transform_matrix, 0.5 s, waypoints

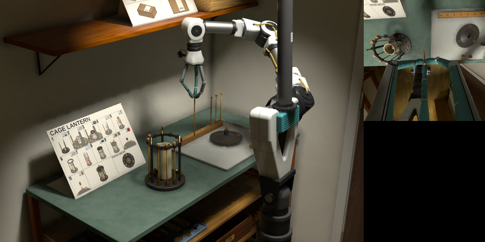R 479 -105 348, -1 -1 -100, -56 -83 1, 7, tips 0 -8 198, 8 5 199, -10 6 199. Base. Camera -777 1592 1108, 57 -73 -38, -79 -61 0
matrix: 0.827 -0.562 -0.010 0.479 -0.562 -0.827 -0.007 -0.105 -0.004 0.011 -1.000 0.348; gripper: 0.007; thumb: 0.000 -0.008 0.198; index: 0.008 0.005 0.199; middle: -0.010 0.006 0.199
base: 0.000 0.000 0.000

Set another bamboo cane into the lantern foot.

matrix: 0.839 -0.545 -0.015 0.448 -0.545 -0.839 -0.006 0.028 -0.009 0.013 -1.000 0.417; gripper: 0.000; thumb: 0.000 0.003 0.195; index: -0.007 -0.005 0.192; middle: 0.006 -0.003 0.192
